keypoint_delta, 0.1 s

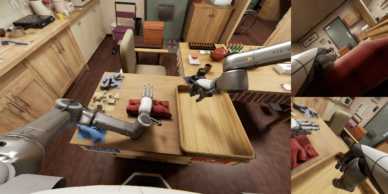R 273 504 411, 0 100 0, -31 0 95, 26, tips 15 29 134, 25 71 136, 7 72 135, -11 72 132. L 23 635 464, 6 82 57, -8 57 -82, 39, tips 31 -105 100, 29 -155 105, 5 -166 110, -19 -156 105. Base. Camera 642, 0 78 63, 100 0 0

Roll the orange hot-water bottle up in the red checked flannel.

R500500500501501496499501505t500499500i500501499m500500500r500500500 L500500500499502496500497504t500501501i500500500r500500500 B500500500
